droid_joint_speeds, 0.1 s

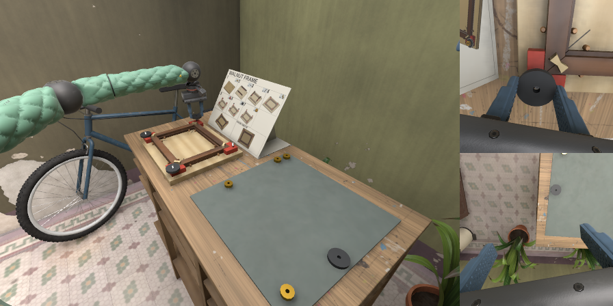R joints 126 60 -92 98 -67 115 -137, 678 -418 483, 0 0 -100, 0 100 0, 110. L joints 88 45 -86 64 -92 91 -98, 973 475 79, 0 0 -100, -89 45 0, 46. Torso joints 605. Base. Camera 284 -330 519, 64 55 -54, 64 -77 -3

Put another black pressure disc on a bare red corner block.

[0.00, 0.00, 0.00, 0.00, 0.00, 0.00, 0.00, 0.00, -0.02, 0.00, 0.00, 0.00, -0.01, -0.03, 0.00, 0.67, 0.000, 0.000, 0.000, 0.00]
